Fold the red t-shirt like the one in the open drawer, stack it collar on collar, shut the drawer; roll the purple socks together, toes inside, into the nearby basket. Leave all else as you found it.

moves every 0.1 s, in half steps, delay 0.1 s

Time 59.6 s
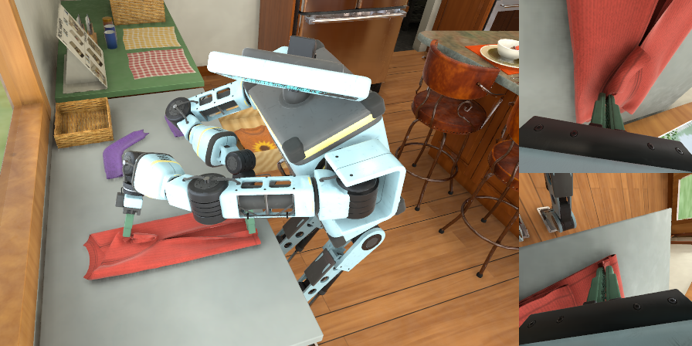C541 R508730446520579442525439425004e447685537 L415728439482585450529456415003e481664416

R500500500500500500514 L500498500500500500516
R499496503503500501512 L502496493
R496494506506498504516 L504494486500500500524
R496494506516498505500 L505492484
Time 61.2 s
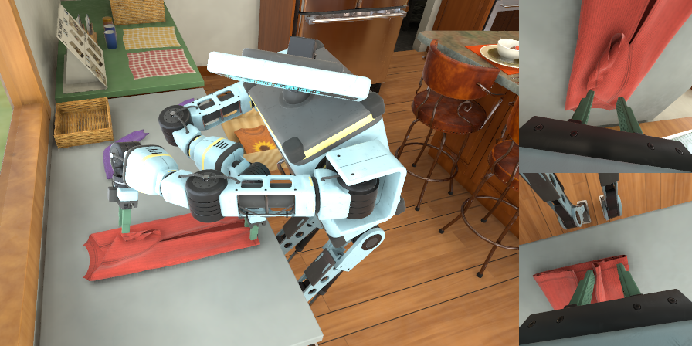C541 R508730447498600505533505406041e451669494 L416718436493590458549466420040e481660414

R497502510524500509500 L505498496511478501497
R494502515519500506497 L507498489511476501500e501494483
R492502520512500504500 L508498487513476500500
R493502523 L507498485513478500500
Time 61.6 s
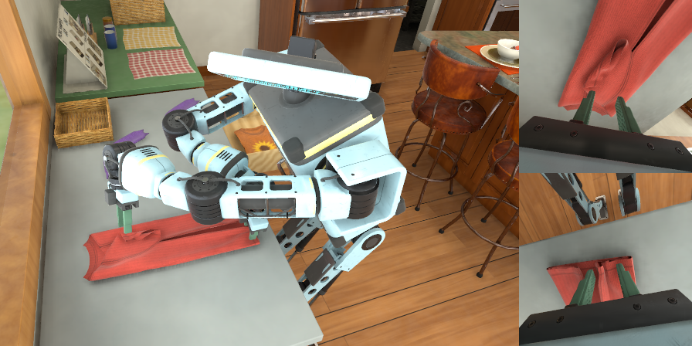C541 R507730449492597521532523408038e453667489 L417717435500594465563473427037e481659410

R494504525 L509500484511478501500
R491502524 L511498482511478502500
R490502527 L511498482511478502497
R492502526500500500503 L509500482511478502500
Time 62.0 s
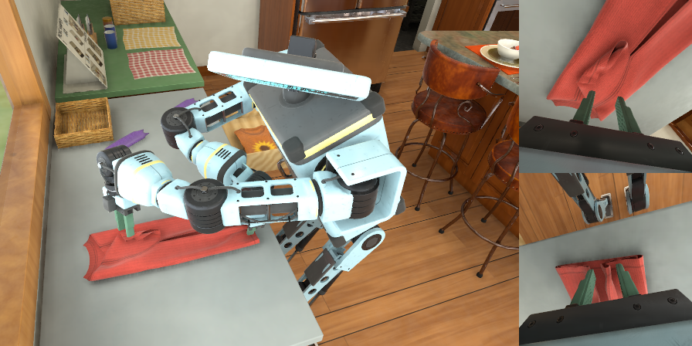C541 R505731455492597522532524408038e450667493 L419717431504597474575480437037e481660402

R492500526 L509500484511476502500
R491500524 L507500485511476502500
R491500524 L507502485510478503500
R493498523 L508508487510478505500
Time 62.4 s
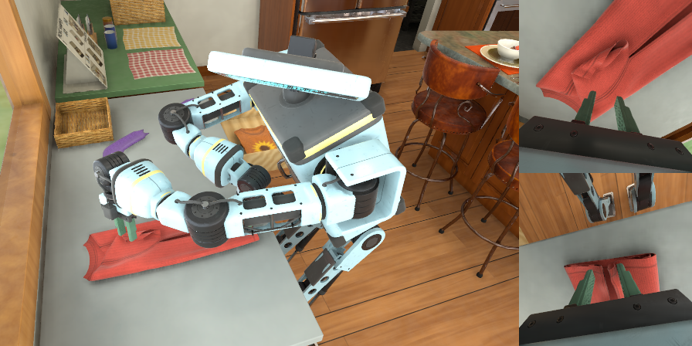C541 R503731460492597522532524408041e448667498 L421717428505598483586487450034e483662394

R494494519 L508514491510478505500
R494486513 L508522491512478504500
R495478510 L508530491512480504500e514518466
R498480505 L509534490510480505500
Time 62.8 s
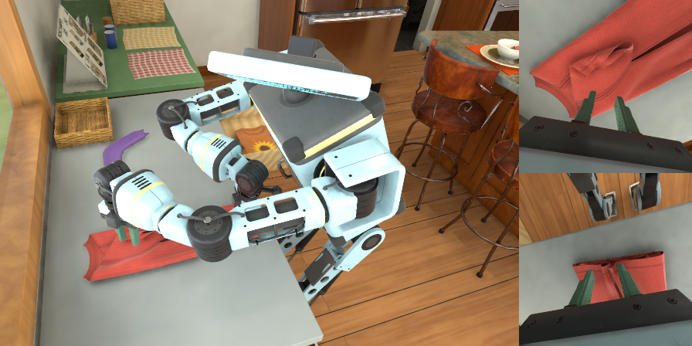C541 R501729464492597522532524408041e446665501 L423721425504600493593494464034e486666387

R498486501497500499500 L508532493508480506500
R496486499495500498500 L504526494508486506500
R492482503493500498500 L504520499506490504500
R492474503493500498500 L503514514
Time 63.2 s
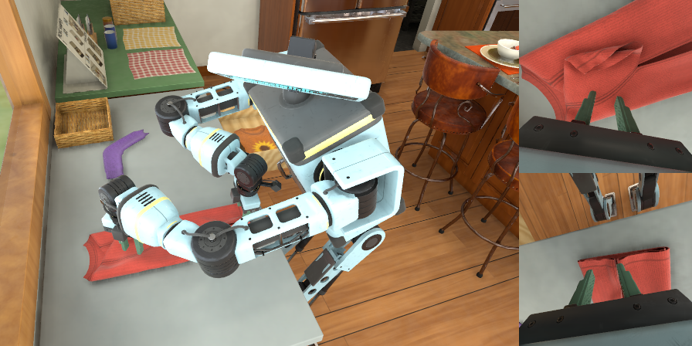C541 R501725465493598520532521408041e445663504 L424727424500600499597500476034e489670382

R491470503492500496503 L501510527
R487470505490500497500 L499508534
R485468507490500497500 L500508536
R485468507490500497500 L501506535
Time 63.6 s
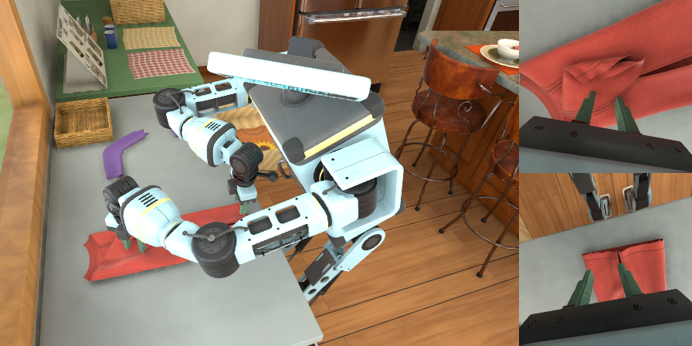C541 R498719465495599513533514406044e442659511 L424729430500600500597500477034e487672386

R486470509492500496500 L501502535
R485472511495500498500 L499500534
R483474512496502499503 L499500534
R481476513496502499500 L501500534
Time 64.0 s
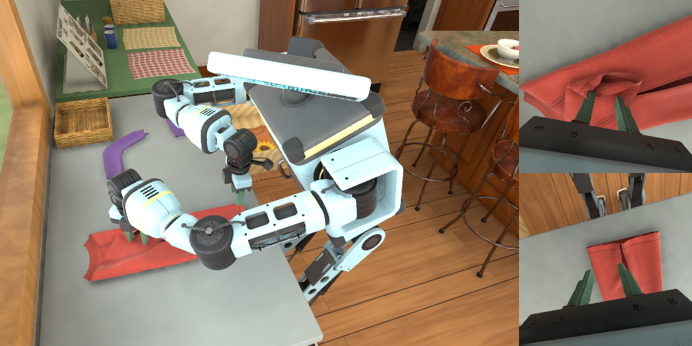C541 R495712468497600508533508406044e440656518 L424730438500600500597500477034e486672392

R482476515495502498500 L501500535
R482478517497504499500 L500500536
R481478517497504499500 L500500536e493492528
R479478520497506499500 L501500534
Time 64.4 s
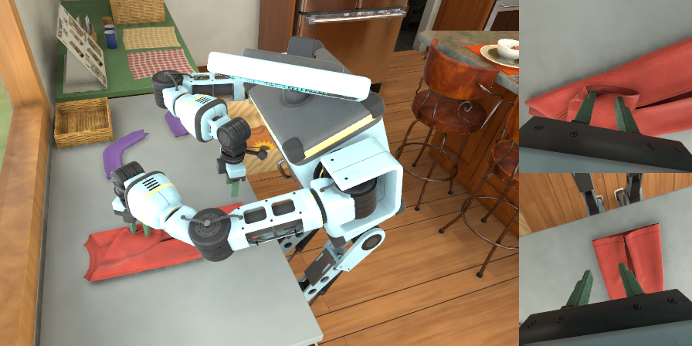C541 R491707471498600504530505405047e439653527 L424730445500600500597500477034e484672398

R480478522497508499500 L499500534
R478480522497508499500 L500500536
R479480524497508499503 L501496534
R477482527498510501500 L500486525
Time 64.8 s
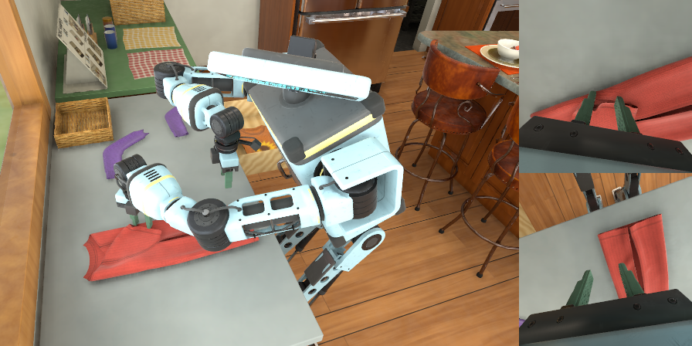C541 R486702476500600502525502403047e439651538 L424730453500600500597500477034e483671404

R477482527498510501500 L502470518500500500506
R476484527498510501500 L504446505500504500500
R476486527498512501500e510486554 L506428494500508500500
R477488527499512498500 L515422476500512500500
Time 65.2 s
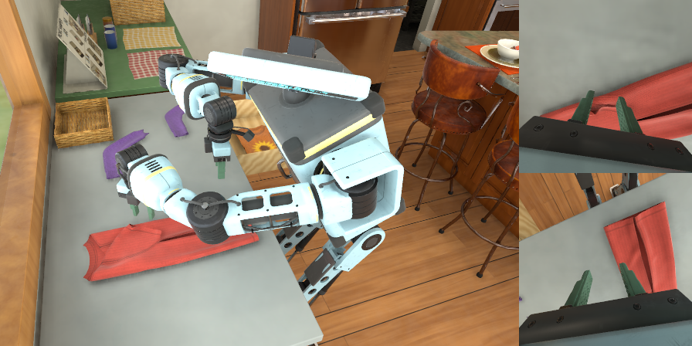C541 R480698482499600500517500402050e441648549 L425721456500600500597500475040e482667404

R479490526499510498500 L524422460500516500500
R481492524500508500500 L529432448499518498500e507468434
R486492520501508502500 L529442444499518498500
R488494515500506500500 L526458447499516498500
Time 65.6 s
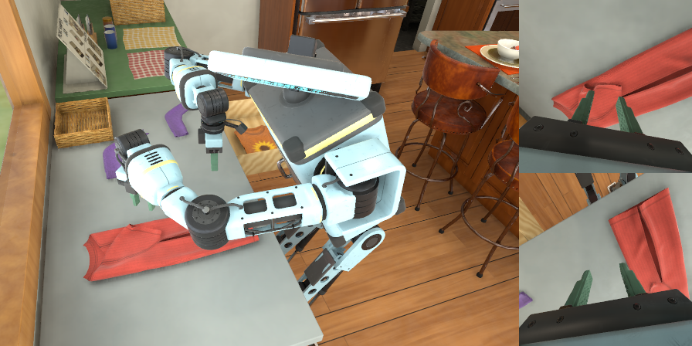C541 R476696487500600500510500401050e443648558 L430705447499600499593500464040e484660390

R491496510500504500500 L521474457502510499500
R496500506 L511488477
L504498492499502498500
L500500500
